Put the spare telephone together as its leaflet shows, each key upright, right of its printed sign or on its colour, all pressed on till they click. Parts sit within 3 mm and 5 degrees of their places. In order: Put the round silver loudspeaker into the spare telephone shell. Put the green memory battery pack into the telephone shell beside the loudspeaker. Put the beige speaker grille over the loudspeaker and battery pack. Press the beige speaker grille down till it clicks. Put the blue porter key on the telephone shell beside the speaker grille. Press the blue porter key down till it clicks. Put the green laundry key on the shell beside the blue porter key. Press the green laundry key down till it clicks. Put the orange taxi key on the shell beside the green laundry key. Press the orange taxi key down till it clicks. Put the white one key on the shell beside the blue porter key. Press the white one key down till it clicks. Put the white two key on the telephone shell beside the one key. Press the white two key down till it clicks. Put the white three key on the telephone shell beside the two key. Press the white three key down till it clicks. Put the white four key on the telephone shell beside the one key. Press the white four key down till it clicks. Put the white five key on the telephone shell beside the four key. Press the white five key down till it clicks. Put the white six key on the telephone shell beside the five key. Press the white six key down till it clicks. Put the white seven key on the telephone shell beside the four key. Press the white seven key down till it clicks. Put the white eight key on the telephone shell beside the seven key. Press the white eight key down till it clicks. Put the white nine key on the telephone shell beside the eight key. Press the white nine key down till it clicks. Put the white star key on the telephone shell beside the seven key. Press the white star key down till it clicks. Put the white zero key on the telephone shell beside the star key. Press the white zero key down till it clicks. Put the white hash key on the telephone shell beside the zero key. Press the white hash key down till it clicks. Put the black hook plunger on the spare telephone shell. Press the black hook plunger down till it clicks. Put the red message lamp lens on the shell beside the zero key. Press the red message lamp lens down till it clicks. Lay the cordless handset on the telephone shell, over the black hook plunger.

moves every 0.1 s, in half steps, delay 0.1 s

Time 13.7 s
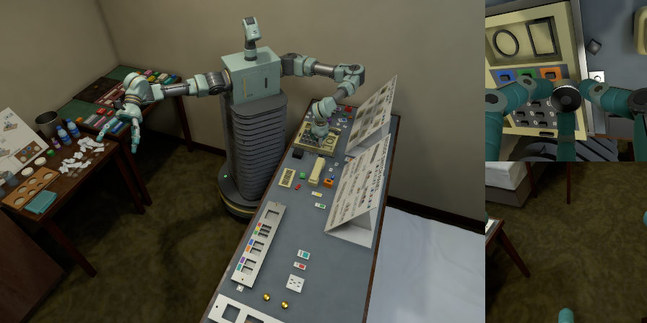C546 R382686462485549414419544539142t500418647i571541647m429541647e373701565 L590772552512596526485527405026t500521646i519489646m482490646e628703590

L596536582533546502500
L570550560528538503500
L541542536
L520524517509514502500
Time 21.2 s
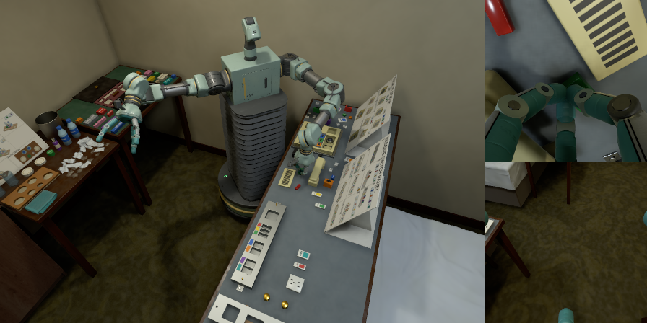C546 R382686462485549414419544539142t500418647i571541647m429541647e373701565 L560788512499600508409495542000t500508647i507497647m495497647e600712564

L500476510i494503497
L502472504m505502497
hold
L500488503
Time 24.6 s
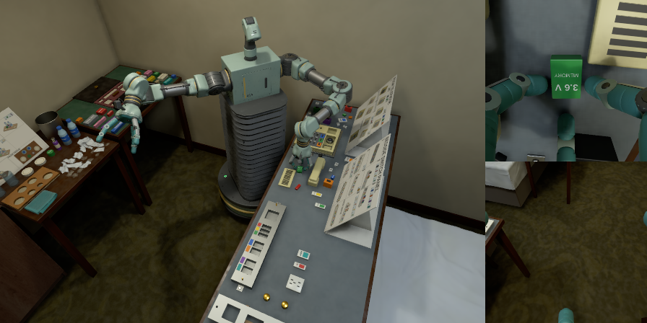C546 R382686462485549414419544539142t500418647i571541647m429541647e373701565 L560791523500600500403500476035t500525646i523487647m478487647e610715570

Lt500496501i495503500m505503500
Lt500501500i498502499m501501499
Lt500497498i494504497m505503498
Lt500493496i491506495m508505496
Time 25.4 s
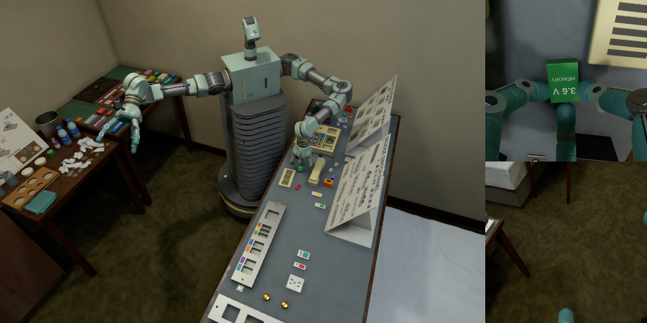C546 R382686462485549414419544539142t500418647i571541647m429541647e373701565 L560791523500600500403500476018t500519646i517487646m492495641e610715570

hold
hold
L500486503
L500470503i494511496m500500501
L500438503500504500500
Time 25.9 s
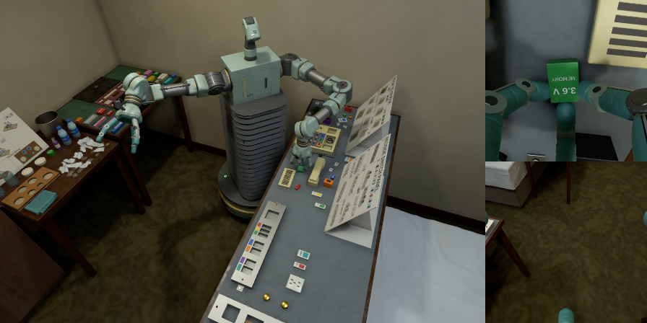C546 R382686462485549414419544539142t500418647i571541647m429541647e373701565 L560790523500600500403500476017t500520646i517487646m492495641e610715570

L505414506500510500500
L522410517495532496500
L542424534492556494500e537444538
L561446549490574490500e551456551
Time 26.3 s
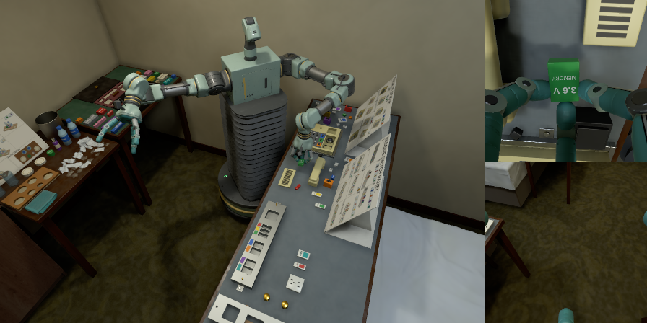C546 R382686461485549414419544539142t500418647i571541647m429541647e373701565 L561778524501600498401501486018t500520646i518487646m492495642e611707572

L575466557491582488500e560464563
L580480560491584486500
L581490561492584484500i494511496
L579494562493584482500
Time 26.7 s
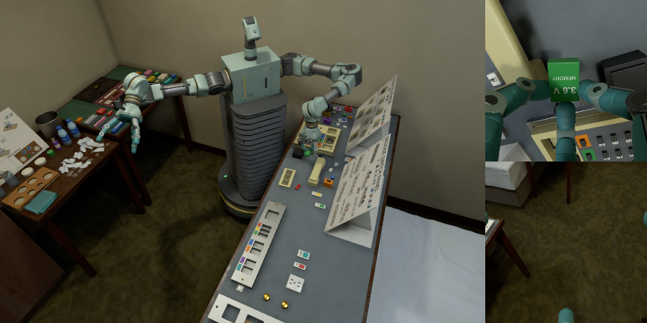C546 R382686462485549414419544539142t500418647i571541647m429541647e373701565 L573772532506599491405508531018t500520646i518487646m492495642e621700582

L579496562494584481500
L579498562496584479500
L580502563496584479500
L582506564497584478500
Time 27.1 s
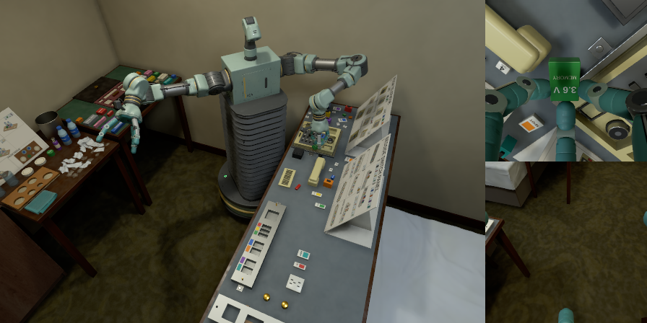C546 R382686462485549414419544539142t500418647i571541647m429541647e373701565 L588772543511598483436520574018t500520646i519488646m492495642e632695599

L580514563498582476500
L572528557499580474500
L559538547500576473500
L539532532500554480500
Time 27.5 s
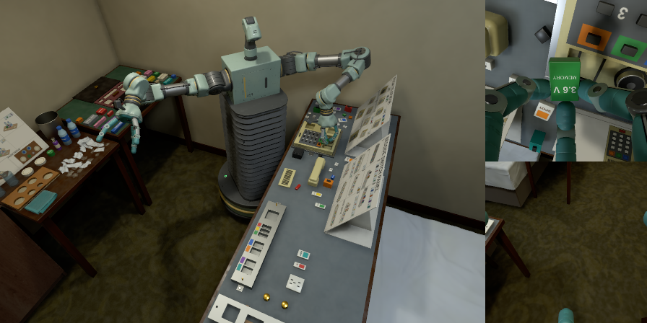C546 R382686462485549414419544539142t500418647i571541647m429541647e373701565 L599775551514596476474527593018t500520646i519488646m492495642e638695610

L520518517
hold
hold
hold
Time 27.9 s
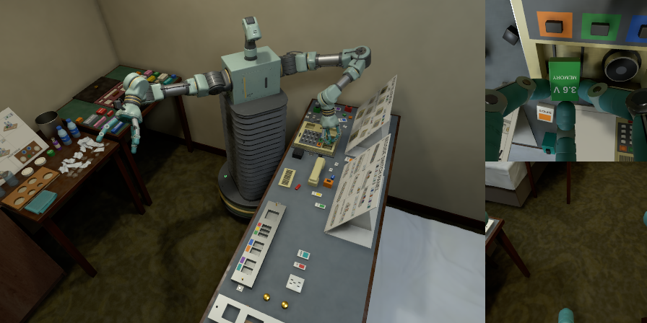C546 R382686462485549414419544539142t500418647i571541647m429541647e373701565 L603779554516595474493528596018t500520646i519488646m492495642e640696615

L502498501500500500500
Li494511496
hold
L503506500
L505520494500502503500
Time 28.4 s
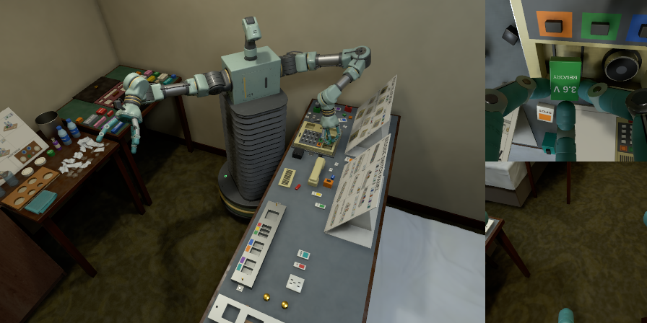C546 R382686462485549414419544539142t500418647i571541647m429541647e373701565 L603779554516595474493528596018t500520646i520489646m492495642e640696615

L506528492499502504500
L506530495
L504524498
L502520501
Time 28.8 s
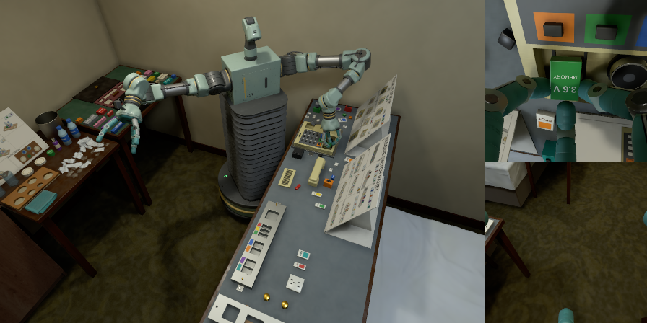C546 R382686462485549414419544539142t500418647i571541647m429541647e373701565 L604784552514595473493528596018t500520646i520489647m492495642e640699614

L499512504
L498506509500502500500
L497502510
L498500509
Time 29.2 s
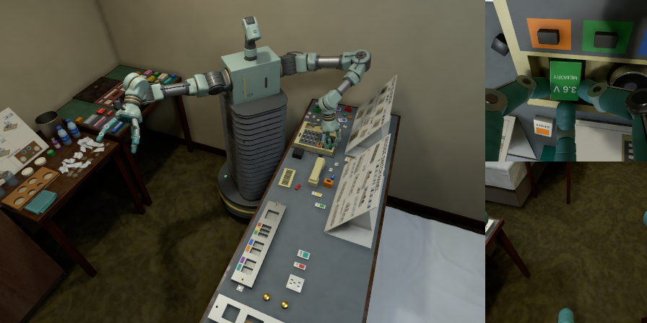C546 R382686462485549414419544539142t500418647i571541647m429541647e373701565 L603785553514595473494528596018t500520646i520489647m493495642e641700614

hold
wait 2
Lt500494498i494507497
Lt500498499i498503499
Lt500501500i501500500m499500500
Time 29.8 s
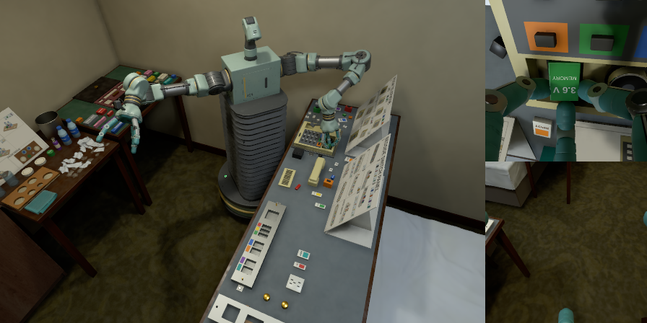C546 R382686462485549414419544539142t500418647i571541647m429541647e373701565 L603786553514595473494528596018t500520646i519488647m492495642e641701614

Lt500502500i502500500m498499500
Lt500504500i503499500m497498500
Lt500504500i503499500m496498501
hold
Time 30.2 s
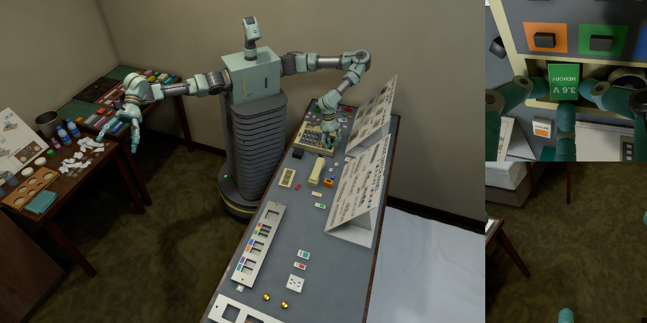C546 R382686462485549414419544539142t500418647i571541647m429541647e373701565 L603786554514595473494528596024t500524646i522486647m491494642e641701614

Lt500501500i500501500m497498501
L502496501t500499500m497498501
L502490501t500499500m496498501
L503478502
L502454504m496498501
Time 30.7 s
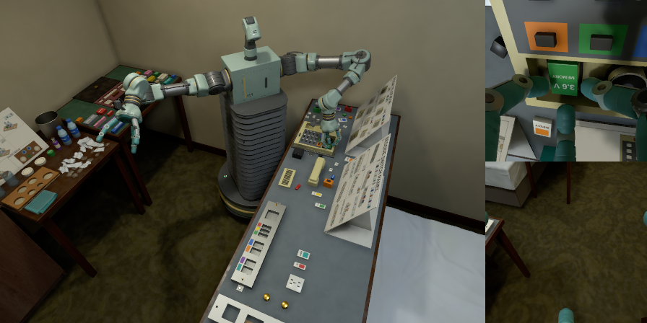C546 R382686462485549414419544539142t500418647i571541647m429541647e373701565 L603785553514595473494528596026t500524646i522487647m488493642e641700614

L500436503t500501500m494496502
L500444503m493496503
L500466503t500502501m494496503
Lm496498502
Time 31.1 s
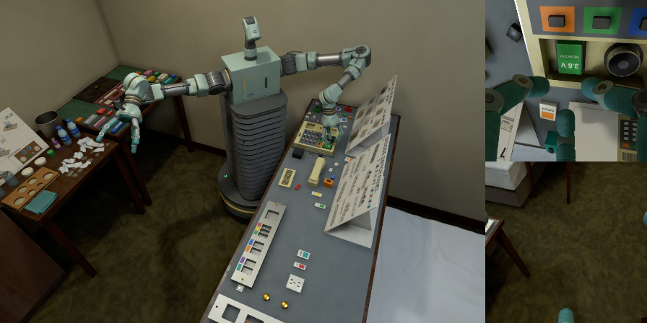C546 R382686462485549414419544539142t500418647i571541647m429541647e373701565 L603777553514595473494528596032t500525646i522487647m481489645e641696617

Lm497499501
hold
L500498503
L484492488502490504500t500508500i507496500m493495501
L458480463503476510500t500516500i514492500m486491501
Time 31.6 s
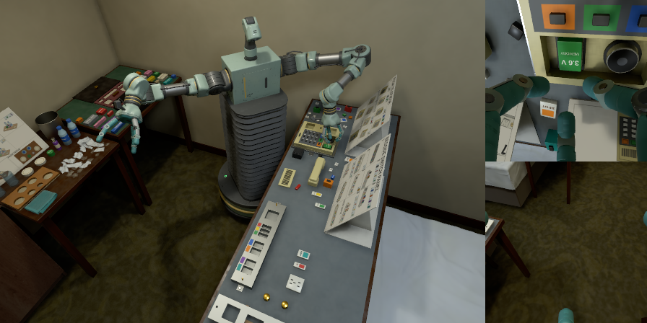C546 R382686462485549414419544539142t500418647i571541647m429541647e373701565 L603776553514595473494528596035t500526647i522487647m478487646e640695617

L425474433504460515500t500523500i521488500m479488500
L399478411506450519500t500523500i521488500m479488500
L381488398507444520500
L373494392510440520500
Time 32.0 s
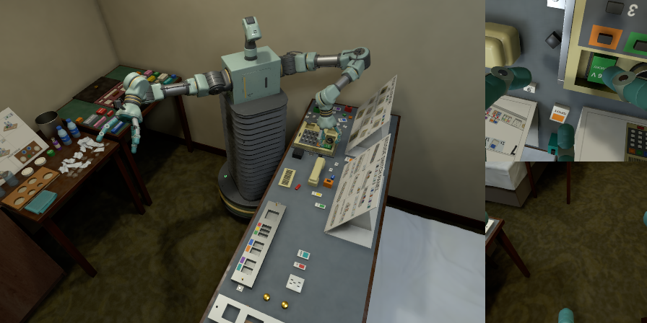C546 R382686462485549414419544539142t500418647i571541647m429541647e373701565 L594773545512597478475525594079t500549647i541476647m459476647e635693604

L372496391508438519500
L373498392510438517500
L373498392510438517500
L375500390511438516500
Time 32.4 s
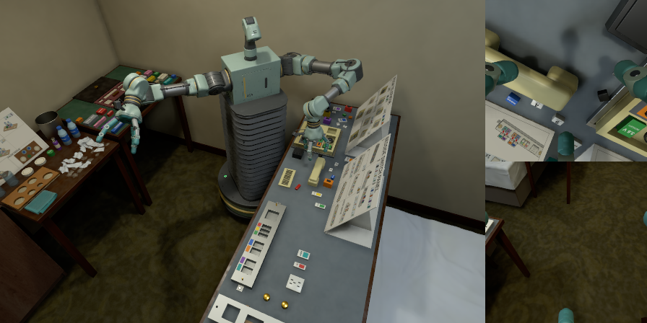C546 R382686461485549414419544539142t500418647i571541647m429541647e373701565 L573772526508599487442515580095t500556647i548472647m452472647e618695580

L376504392510438513500
L378514393510440513500
L396534412510446510500
L426560439507458508500
